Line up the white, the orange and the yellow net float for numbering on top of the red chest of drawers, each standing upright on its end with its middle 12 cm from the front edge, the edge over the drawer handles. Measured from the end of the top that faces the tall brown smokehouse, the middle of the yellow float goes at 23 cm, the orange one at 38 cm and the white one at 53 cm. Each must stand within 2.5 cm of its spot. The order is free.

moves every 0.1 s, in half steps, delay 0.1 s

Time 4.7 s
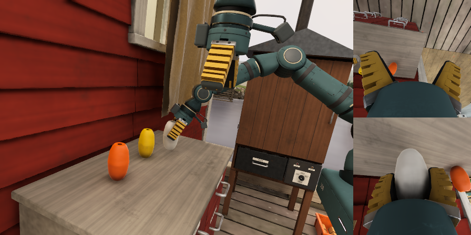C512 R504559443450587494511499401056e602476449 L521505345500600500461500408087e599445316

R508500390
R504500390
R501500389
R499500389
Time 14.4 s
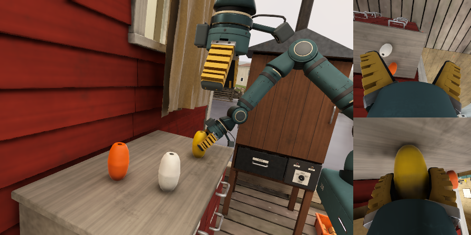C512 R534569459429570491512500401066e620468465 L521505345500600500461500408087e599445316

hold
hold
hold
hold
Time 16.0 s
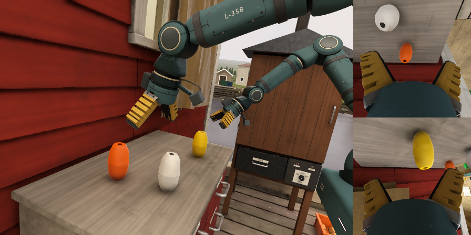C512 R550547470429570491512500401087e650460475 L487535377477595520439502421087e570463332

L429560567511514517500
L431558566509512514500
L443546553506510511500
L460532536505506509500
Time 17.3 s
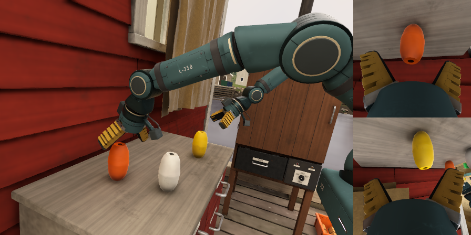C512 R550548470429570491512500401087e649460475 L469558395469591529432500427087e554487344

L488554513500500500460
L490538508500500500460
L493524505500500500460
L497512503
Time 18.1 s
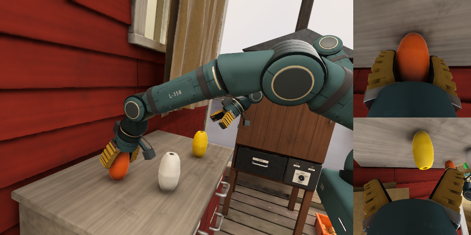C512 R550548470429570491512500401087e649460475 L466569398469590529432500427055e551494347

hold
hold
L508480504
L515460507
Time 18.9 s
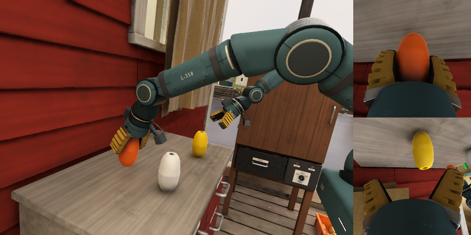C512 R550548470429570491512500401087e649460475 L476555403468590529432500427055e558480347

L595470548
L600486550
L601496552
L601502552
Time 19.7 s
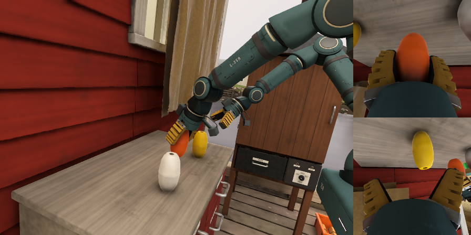C512 R550548470429570491512500401087e649460475 L514556422469590529432500427055e576462359

L537556518
L519544510
L508524504
hold
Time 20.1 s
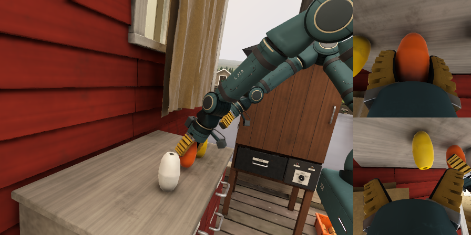C512 R550548470429570491512500401087e649460475 L519566425469590529432500427055e577464365

hold
hold
L498510501
L498518501
L498520501
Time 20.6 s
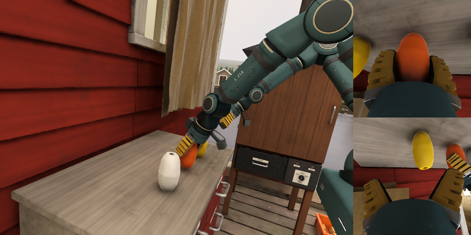C512 R550548470429570491512500401087e649460475 L519567425469590529432500427055e576465366

L498512501500500500532
L500506500
hold
hold
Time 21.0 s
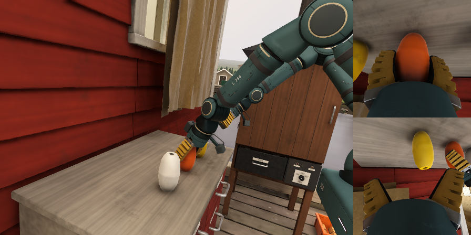C512 R550548470429570491512500401087e649460475 L519569425469590529432500427069e575466367

hold
hold
hold
hold
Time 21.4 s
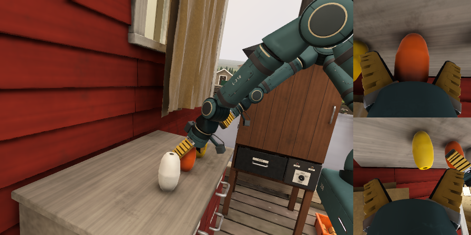C512 R550548470429570491512500401087e649460475 L519569425469590529432500427087e575466367

hold
L505478496
L511452489
L517424483
L521414477
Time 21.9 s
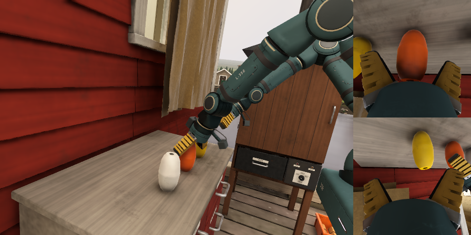C512 R550548470429570491512500401087e649460475 L521560423469590529432500427087e579460362

L520412469
L521414460
L522418451
L523426447
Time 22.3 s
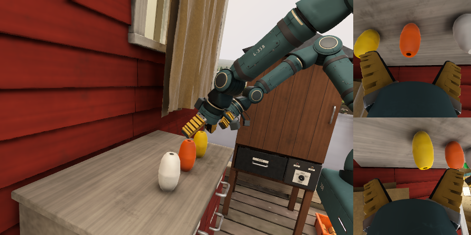C512 R550548470429570491512500401087e649460476 L526543415469590529432500427087e587450350

L518442452
L512460463
L506478481
hold
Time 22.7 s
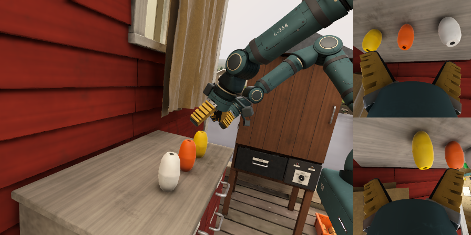C512 R550548470429570491512500401087e649460476 L529533408469590529432500427087e593446340

L500500500
hold
hold
hold
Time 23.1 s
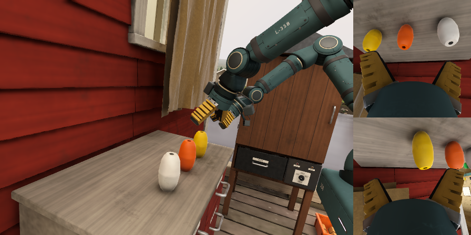C512 R550548470429570491512500401087e649460475 L529533408469590529432500427087e593446340

hold
hold
hold
hold
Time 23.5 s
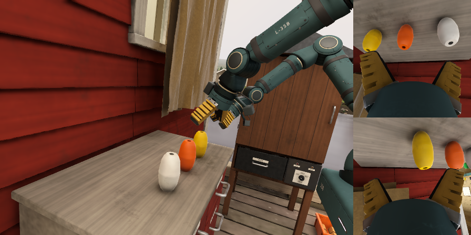C512 R550548470429570491512500401087e649460475 L529533408469590529432500427087e593446340

done
